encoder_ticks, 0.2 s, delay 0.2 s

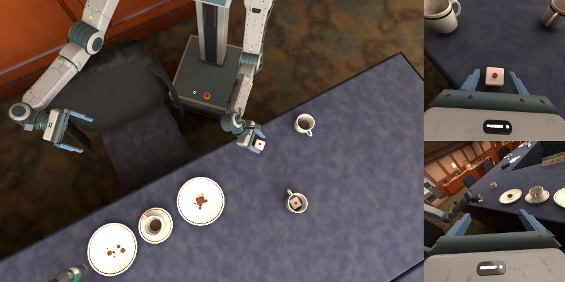R joints 64 14 31 82 -103 113, 791 -214 1022, 0 97 -26, 93 -10 -36, 110. L joints 16 5 91 -40 -99 -105, 568 425 779, 6 70 -71, 100 -8 0, 65. Torso joints 726. Camera 909 311 1929, -24 -8 -97, -29 96 -1
2772,2206,2401,2978,878,3339,110,2233,2108,3086,1591,920,852,65,726

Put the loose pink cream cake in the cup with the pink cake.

2771,2206,2401,2978,878,3339,110,2232,2108,3087,1590,920,852,41,726
